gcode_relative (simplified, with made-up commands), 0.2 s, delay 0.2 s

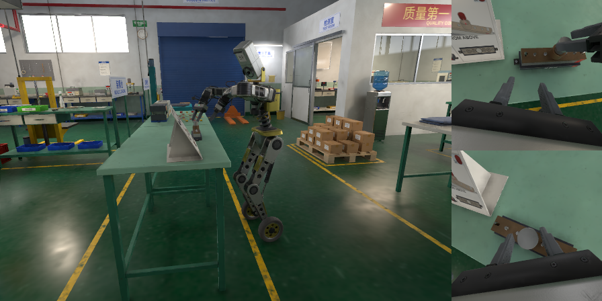R 489 -97 135, 50 23 -84, 42 -91 0, 53. L 401 48 154, 51 -26 -82, -45 -89 0, 50. Base. Camera 883 1827 424, -30 -92 -26, -95 31 -2

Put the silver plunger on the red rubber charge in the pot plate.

T1 G91 G1 X-30.8 Y-12.5 Z26.9 A0.1 B-0.5 C4.9 S50.2
